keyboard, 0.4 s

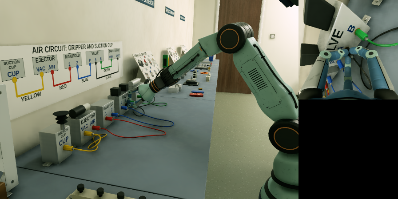R -99 323 1137, -78 58 24, 56 81 -17, 6, tips 0 -8 143, 12 5 144, -12 5 144. Base. Camera 371, 0 26 97, 100 0 0

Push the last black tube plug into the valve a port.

> d2 x3 thumb 0 -2 1 index 15 2 15 middle -15 2 14
